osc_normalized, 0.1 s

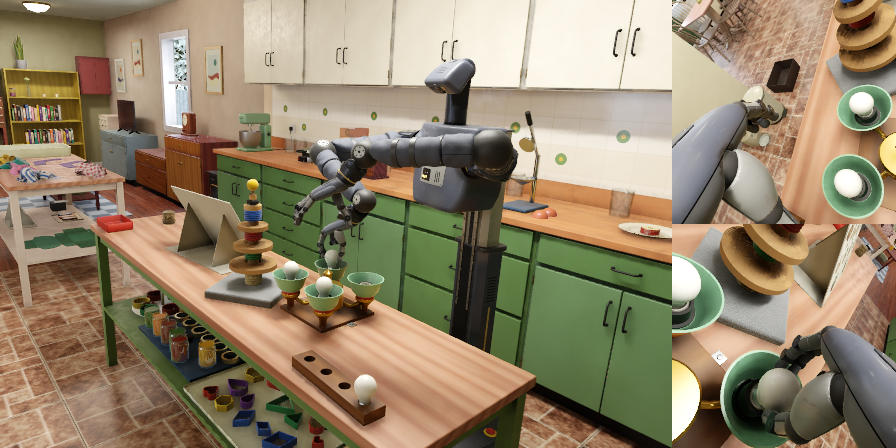R 447 -68 146, 0 1 -100, 53 -85 -1, 42, tips 14 18 124, 23 74 125, 6 74 125, -10 40 59, -21 40 53. L 573 141 317, 0 0 -100, -83 56 0, 96, tips 15 22 117, 21 -116 118, 4 -117 119, -12 -117 116, -28 -112 97. Base. Camera 1110 1330 663, -42 -87 -26, -90 43 3

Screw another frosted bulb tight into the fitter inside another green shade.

[0.001, 0.000, 0.006, -0.004, 0.005, -0.088, 0.43, 0.000, -0.032, 0.006, 0.000, 0.012, 0.000, 0.000, 0.012, 0.000, 0.000, -0.005, 0.016, 0.004, -0.002, 0.006, 0.000, 0.000, 0.000, 0.000, 0.000, 0.000, -1.00, 0.000, 0.000, 0.000, 0.000, 0.000, 0.000, 0.000, 0.000, 0.000, 0.000, 0.000, 0.000, 0.000, 0.000, 0.000, 0.000, 0.000, 0.000]
